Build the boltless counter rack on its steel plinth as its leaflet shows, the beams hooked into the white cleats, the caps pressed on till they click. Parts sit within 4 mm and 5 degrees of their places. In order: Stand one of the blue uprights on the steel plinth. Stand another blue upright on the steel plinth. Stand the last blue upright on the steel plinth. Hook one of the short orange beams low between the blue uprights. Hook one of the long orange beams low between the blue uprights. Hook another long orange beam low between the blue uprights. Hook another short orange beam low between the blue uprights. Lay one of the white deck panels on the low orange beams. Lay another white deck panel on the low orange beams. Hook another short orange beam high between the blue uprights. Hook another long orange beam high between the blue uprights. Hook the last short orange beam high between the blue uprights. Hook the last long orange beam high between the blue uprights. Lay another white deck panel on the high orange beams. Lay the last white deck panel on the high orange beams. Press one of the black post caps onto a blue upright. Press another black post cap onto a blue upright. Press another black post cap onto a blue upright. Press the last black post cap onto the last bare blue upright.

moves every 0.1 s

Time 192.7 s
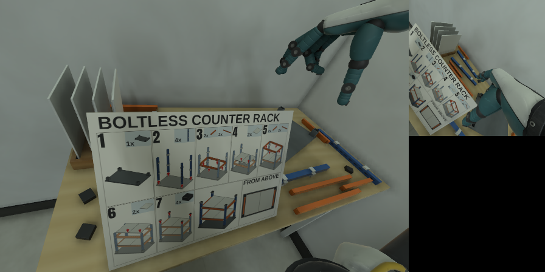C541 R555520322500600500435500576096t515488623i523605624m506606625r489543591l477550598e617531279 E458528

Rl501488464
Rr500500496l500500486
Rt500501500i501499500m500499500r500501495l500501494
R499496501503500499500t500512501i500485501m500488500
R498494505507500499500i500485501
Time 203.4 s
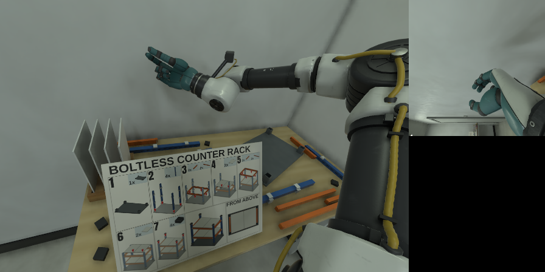C536 R469527374411457482467531589027t515526624i524568625m506567625r490540566l478539560e574510313 E458528

R493544501509499481500
R495543501510499480500
R498543501510499480500
R500543502510498480500
R502544502509498481500
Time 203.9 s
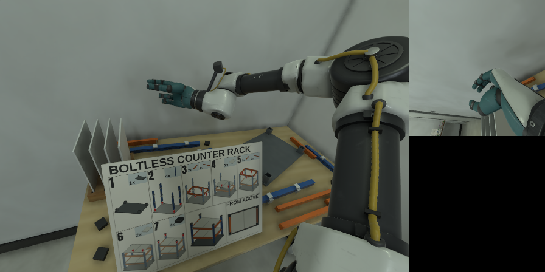C536 R467550375403491476474526593027t515526624i524568625m506567625r490540566l478539560e569511316 E458528

R503543503510497481500
R505542503510497481500
R507542503510497481500
R509541504510497481500
R510540504510497481500
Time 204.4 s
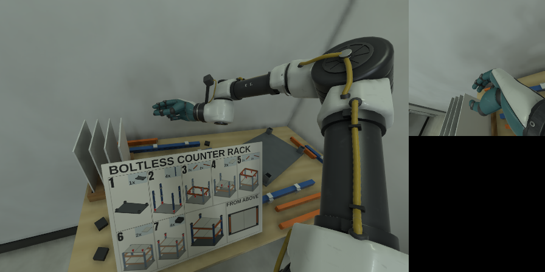C536 R471573377407525472476518595027t515526624i524568625m506567625r490540566l478539560e564512319 E458528

R511539504510496481500
R513538505510495481500
R515537506511495481500
R516536506511495482500
R517535506510495482500
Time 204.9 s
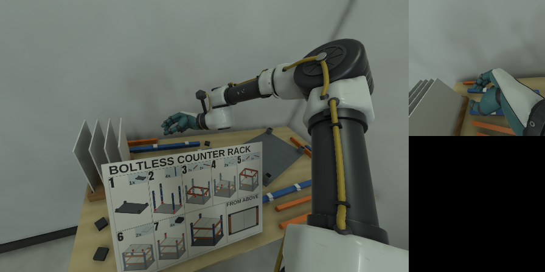C536 R477591380420553472473510596027t515526624i524568625m506567625r490540566l478539560e558514322 E458528

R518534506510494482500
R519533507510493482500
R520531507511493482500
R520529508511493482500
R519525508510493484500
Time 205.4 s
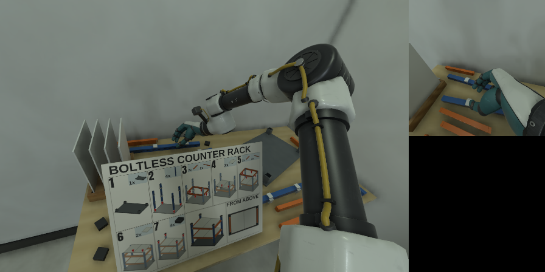C536 R488610385445580476463503593027t515526624i524568625m506567625r490540566l478539560e553516324 E458528

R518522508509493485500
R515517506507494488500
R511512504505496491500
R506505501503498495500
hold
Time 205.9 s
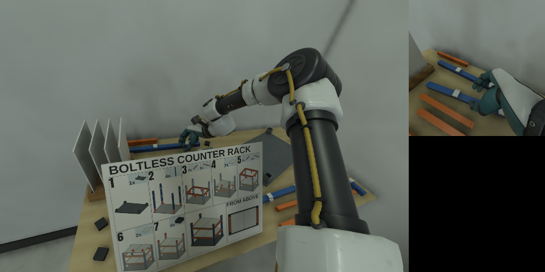C536 R494618388459589480457501590027t515526624i524568625m506567625r490540566l478539560e550519326 E458528

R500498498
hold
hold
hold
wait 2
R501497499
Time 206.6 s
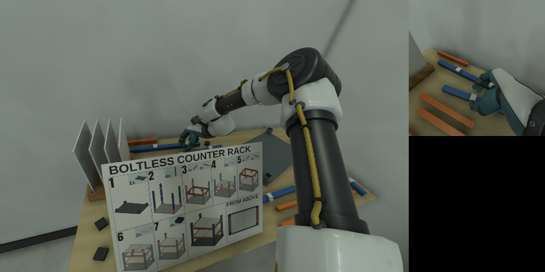C536 R494618388460589480457501590027t515526624i524568625m506567625r490540566l478539560e549518326 E458528

hold
hold
hold
R508498505
R517498511
R525498516501500501500
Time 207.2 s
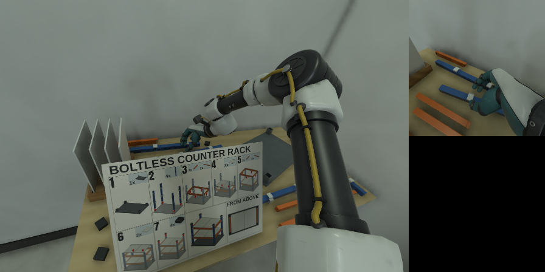C536 R497618390460589480457501590027t515526624i524568625m506567625r490540566l478539560e551520326 E458528

R527498516
R524498513
R519498509500499499500
R511497504
R505497501
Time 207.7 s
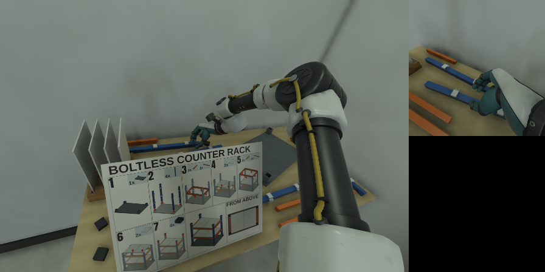C536 R507618396460589480456500590027t515526624i524568625m506567625r490540566l478539560e556524327 E458528

hold
hold
R500507498
R501516498
R501521499
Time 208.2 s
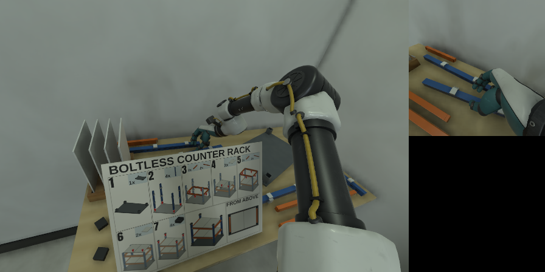C536 R508622396460589480456500590027t515526624i524568625m506567625r490540566l478539560e555526328 E458528

R501519499
R500516498
R501513498
R500511498
R500509499
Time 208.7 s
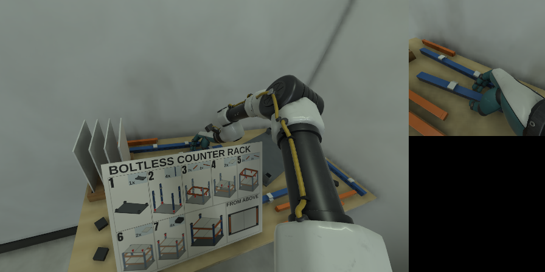C536 R508630396460589480456500590027t515526624i524568625m506567625r490540566l478539560e551531331 E458528

R500506498
hold
hold
R500498498t500504500i500495500m500496501
R500497498
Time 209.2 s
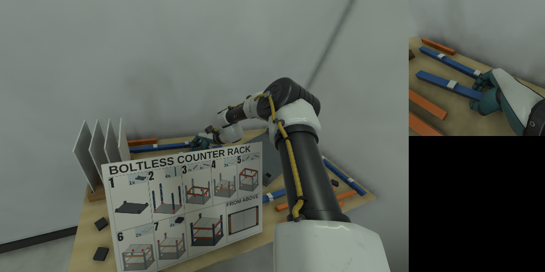C536 R508631397460589480456500590023t515528624i524565626m506566625r490540566l478539560e550532331 E458528

R500497498t500504500i500494500
Rt500504500i500494500m500494500
Ri500499500m500494500
Rt500499500m500494499
Rt501507498i499495498m500497498r500500499l500500499
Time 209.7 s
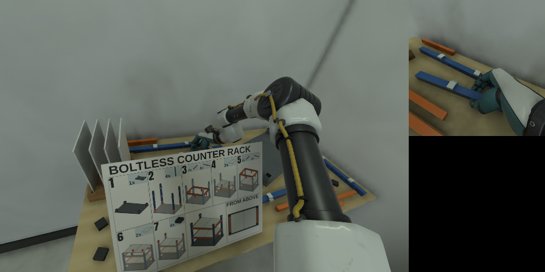C536 R508631396460589480456500590018t515529625i524562626m506561626r490540566l478539560e550532331 E458528

Rt502516495i498490497m500494496r500500497l501500497
Rt502523492i498488496m499491495
Rl502498499
hold
hold
Rl501498501
hold
Rl501499501
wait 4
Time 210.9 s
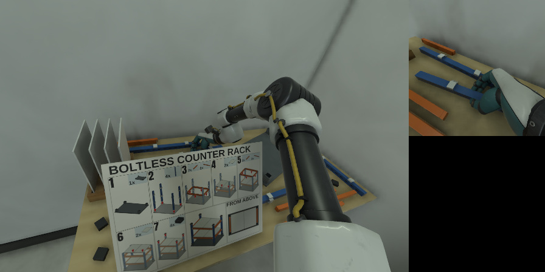C536 R508631396460589480456500590015t515531624i524560625m506561625r490540564l480536558e550532331 E458528

R500490499
R500481499
R500472498
R500468498
R500470498
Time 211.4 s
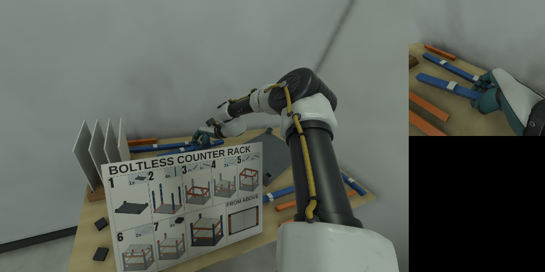C536 R508622396460589480456500590015t514531624i524560625m506561625r490540564l480536558e554527329 E458528

R500475499
R500485498
R500491499
R501496498
hold
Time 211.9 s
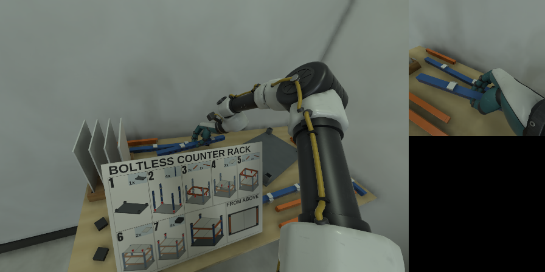C536 R508617397460589480456500590015t514531624i524560625m506561625r490540564l480536558e557523327 E458528

hold
hold
R500494498
R500486498e498492500
R500475498501500501500e497483498
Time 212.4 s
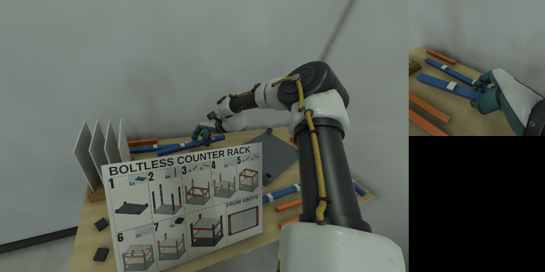C536 R507616397460589480456500590015t514531624i524560625m506561625r490540564l480536558e556524327 E458528

R500467497e496475497
R501467497e494476497
R501473497e492479499
R501475499e491480500
R500479499e489482501
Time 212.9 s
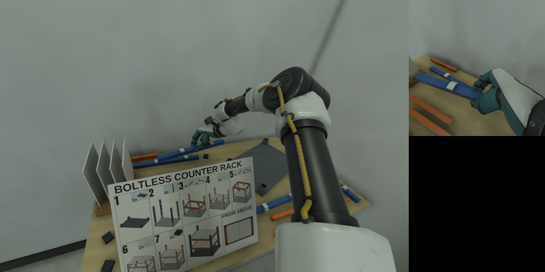C534 R501617403459589481455499590015t514531624i524560625m506561625r490540564l480536558e549527331 E458528

R500485499500501499500e489488502
R500495497
hold
hold
hold
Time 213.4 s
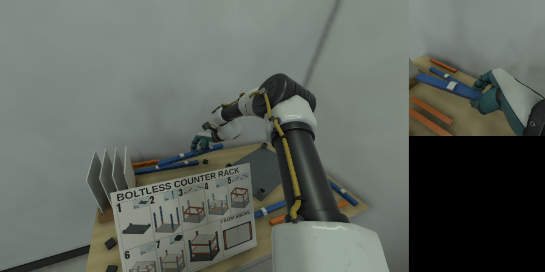C533 R500621404460590481456500590015t514531624i524560625m506561625r490540564l480536558e544528333 E458528

hold
R500492504503502501500
R501489510507506501500
R502485517511510501500
R505483520513512501500
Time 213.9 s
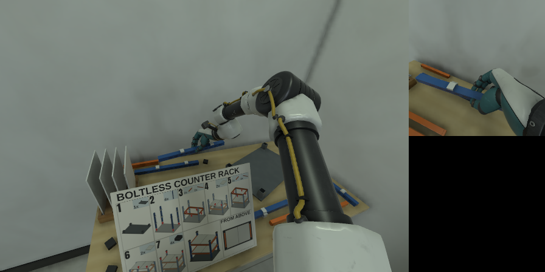C533 R500618410458590493464490593015t514531624i524560625m506561625r490540564l480536558e546527333 E458528

R508482521514514500500
R510483518512514499500
R510486512509512498500
R508489508506509498500
R505493503504505499500
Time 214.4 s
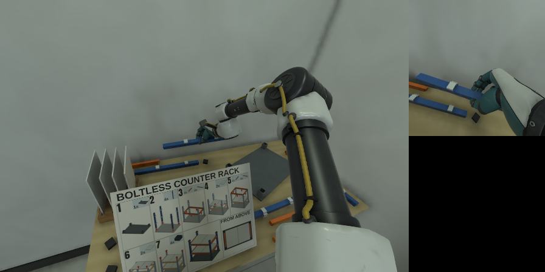C533 R504613418460591515481476595015t514531624i524560625m506561625r490540564l480536558e550525331 E458528

hold
hold
R500497499500500500500
hold
R500497498
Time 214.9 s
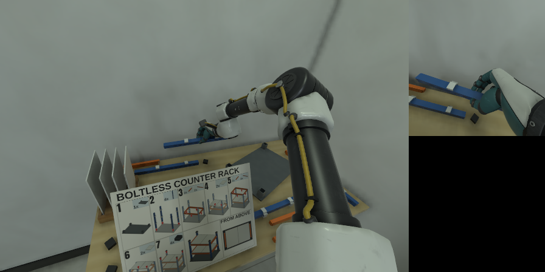C533 R504612419461591517483475595015t514531624i524560625m506561625r490540564l480536558e550525331 E458528

hold
hold
R501497499500501500500
R504495501502504499500
R509492504504508497500
R515489507505513496500
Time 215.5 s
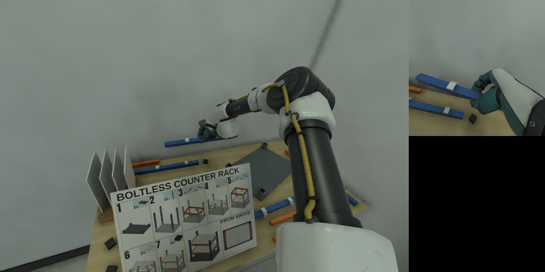C533 R506611420463591520487473595015t514531624i524560625m506561625r490540564l480536558e551524331 E458528

R520490506505516494500
R522492503503516493500
R519494499501513494500
R512496497500508496500
hold
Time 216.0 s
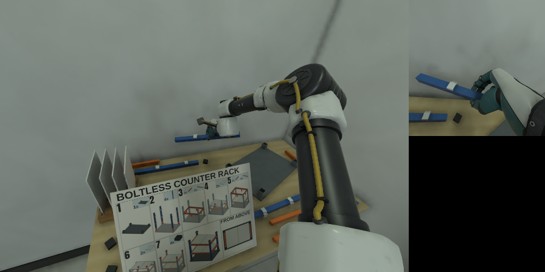C533 R515609422477592531506469595015t514531624i524560625m506561625r490540564l480536558e554522329 E458528

R501498498500501499500
R500498498
hold
hold
R504497497500503499500
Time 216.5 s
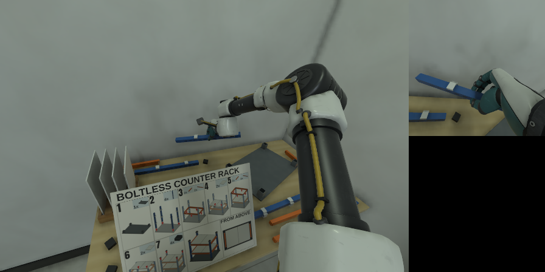C533 R516609422478593531506470595015t514531624i524560625m506561625r490540564l480536558e554522329 E458528

R511497495499507496500
R518497491498512494500
R523497486495514491500
R525498480493515490500
R525499475490515489500
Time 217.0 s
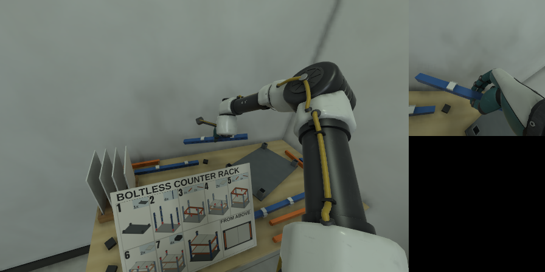C533 R525609418494596528520473594015t514531624i524560625m506561625r490540564l480536558e558521327 E458528

R523500470488515490500
R522500467486514490500
R521500465484512490500
R521499464483511489500
R522496466483510488500
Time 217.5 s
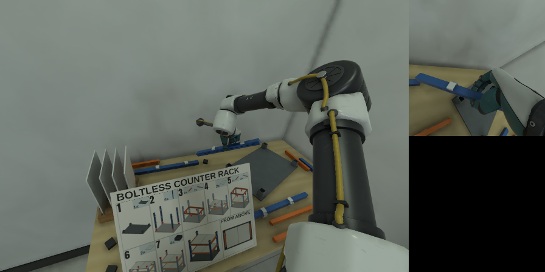C533 R536610402514599505538490592015t514531624i524560625m506561625r490540564l480536558e563520325 E458528

R524494470484509487500
R526491474485509486500
R529489478486509486500
R532485482487509485500
R534483484488510484500
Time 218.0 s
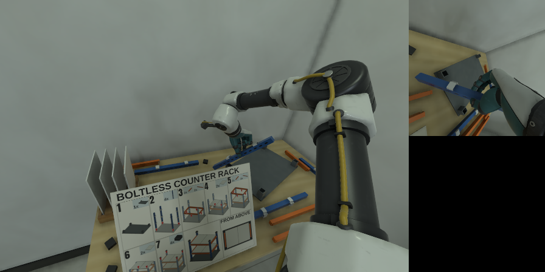C533 R550606390534592478551502586015t514531624i524560625m506561625r490540564l480536558e564520325 E458528

R534480487490510483500
R533478489490510482500
R532475490490511483500
R530474488490511483500
R527477486490511484500
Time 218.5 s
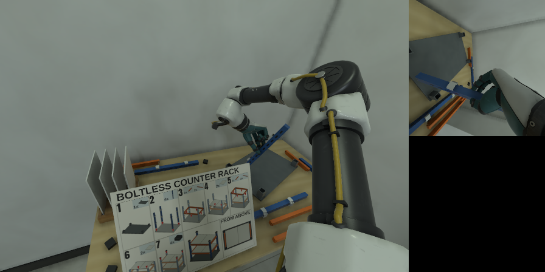C533 R566596384551574456565500576015t515531624i524560625m506561625r490540564l480536558e562520326 E458528

R524481484489511485500
R519489483487510486500
R515499482486508488500
R509508485489505491500
R505514490493503495500
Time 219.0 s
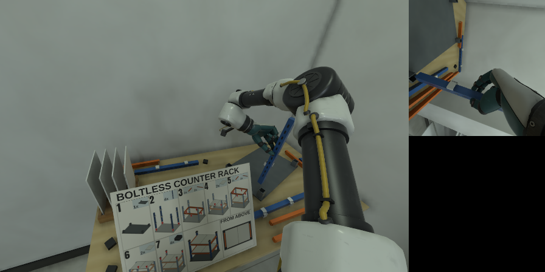C533 R575593376556552436576499565015t515531624i524560625m506561625r490540564l480536558e558524329 E458528

R502512494
hold
R500499498500500500500
hold
R500498499
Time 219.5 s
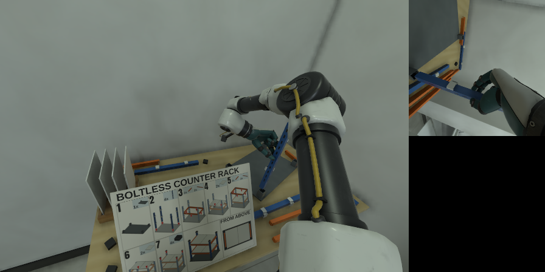C533 R576596375557549434576500565015t515531624i524560625m506561625r490540564l480536558e556526330 E458528

hold
hold
R500502498499500499500
R500506498498499498500
hold
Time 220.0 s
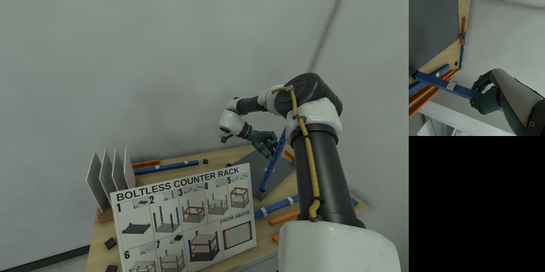C533 R576598375557547433576500565015t515531624i524560625m506561625r490540564l480536558e555527331 E458528

R500501498
R500498498
R500498498
hold
hold
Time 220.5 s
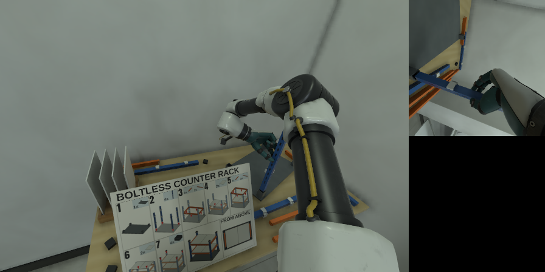C533 R576599375558547433576499565015t515531624i524560625m506561625r490540564l480536558e554528331 E458528

R499500498
R499503498
R500505498
R500504499
R500502499
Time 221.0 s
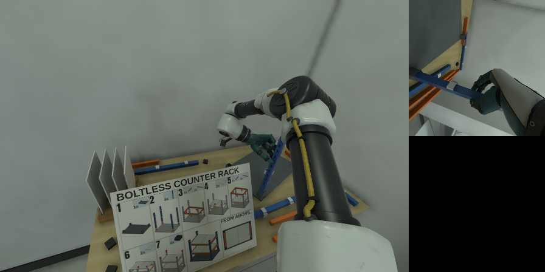C533 R576601374558546433576500565015t515531624i524560625m506561625r490540564l480536558e554529332 E458528

hold
hold
hold
R500506498
R500514498
R500519498
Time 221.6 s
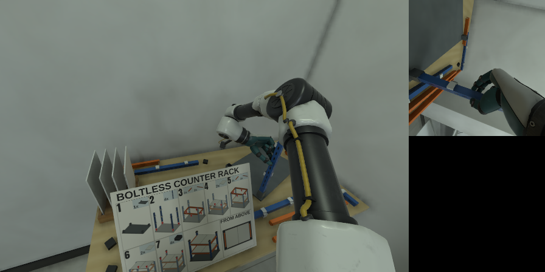C533 R576604375558547433576499565015t515531624i524560625m506561625r490540564l480536558e552530333 E458528

R499517499
R500510498
R500503498
hold
hold
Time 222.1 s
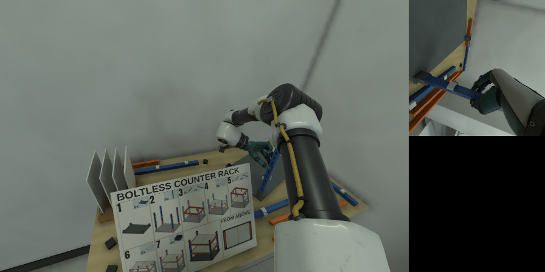C533 R576609375558547433576499565015t514531624i524560625m506561625r490540564l480536558e550533334 E458528

hold
Rt501511497i499494498m500495498l500499501
R500500498t501500500i501500500m500499500l500501500
Rt500498500i500502500m500502500l500501500
Rt500496500i500504500m500504500l501500500
Rt501491500i500512500m500512500r500500501l500501500
Rt501489500i500513500m500512500r500500502
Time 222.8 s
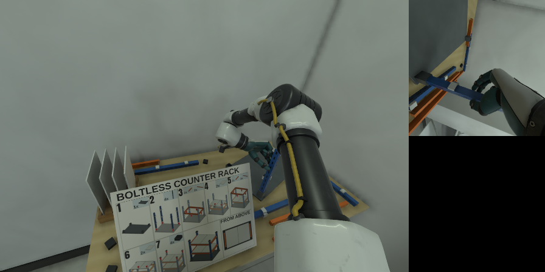C533 R576610375558547433576499565025t514526624i524566625m506566625r490540564l480536559e550533334 E458528

Rt501493500i500509500l500502501
Rt501498500l500501500
Rr500500501l500501500
Rm501500500l500501500
R497495503l500501501
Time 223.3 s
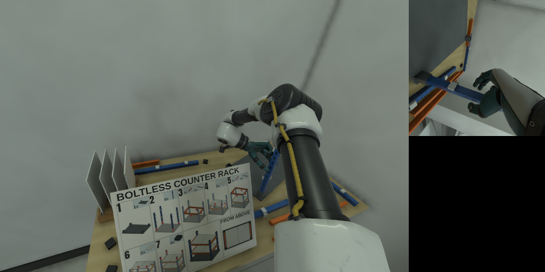C533 R576610375558547433576499565040t515519624i524574625m506575625r490540566l479538559e550533334 E458528

R490490510
R483488517501499502500
R479492519502496507500
R479498517503493512500
R480502514504490515500
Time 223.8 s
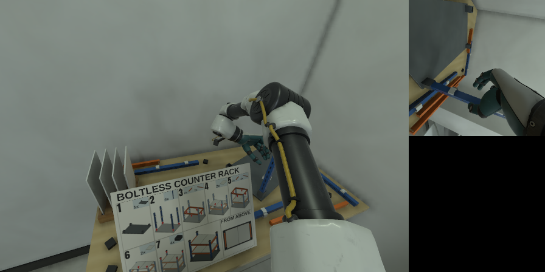C533 R570607381557551436574503568040t515519624i524575625m507575625r490540566l479539560e545532335 E458528

R478503513505489517500
R477503512505490517500
R475502512506490517500
R474501512506490517500
R473499512506490516500
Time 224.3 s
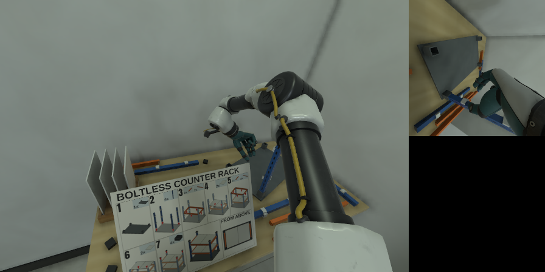C533 R557610390550572451557516581040t515519624i524575625m507575625r490540566l479539560e547526332 E458528

R474497511506491515500
R477496508505493513500
R482495505504494510500
R488496503503496507500
hold
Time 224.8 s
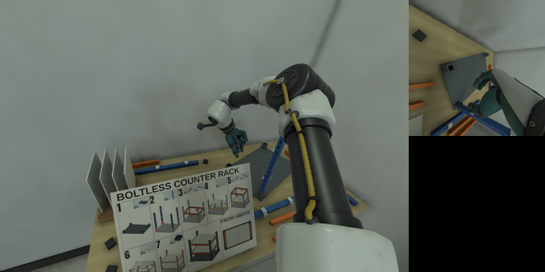C533 R546610395540583462543519588040t515519624i524575625m507575625r490540566l479539560e550523330 E458528

hold
hold
B500499501
R500498498 B498495507
B496488519
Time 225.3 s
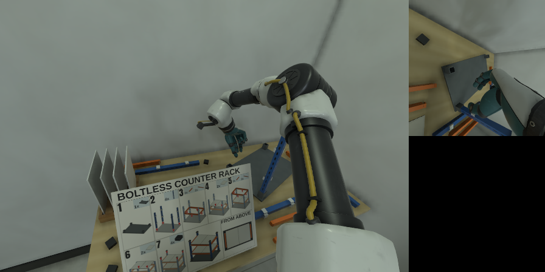C533 R546610395539584463543519588040t515519624i524575625m507575625r490540566l479539560e551523330 E458528

B493479534
B491470546
B489464555
B489460562
B488458565
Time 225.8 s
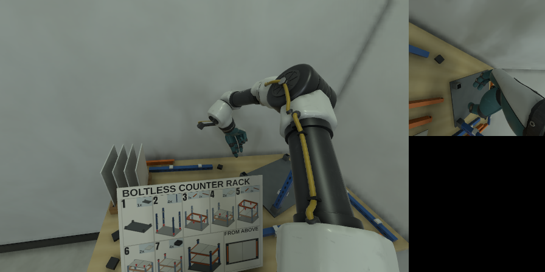C533 R546610395539584463543519588040t515519624i524575625m507575625r490540566l479539560e551523329 E458528

B488458564
B489461559
B491467550
B492474540
B494483528
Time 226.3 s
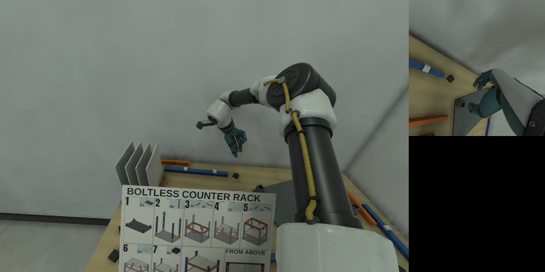C533 R545610395539584463543519588040t515519624i524575625m507575625r490540566l479539560e549523329 E458528

B497492513
hold
hold
hold
hold
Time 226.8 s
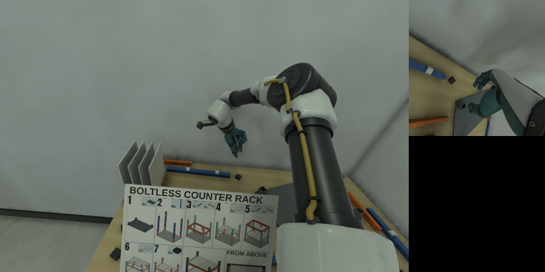C533 R546610395539584463543519588040t515519624i524575625m507575625r490540566l479539560e550523330 E458528

hold
R500503499e499507502
R499511498e499515503
R499522498500500499500e500523505
R500528499e500528505
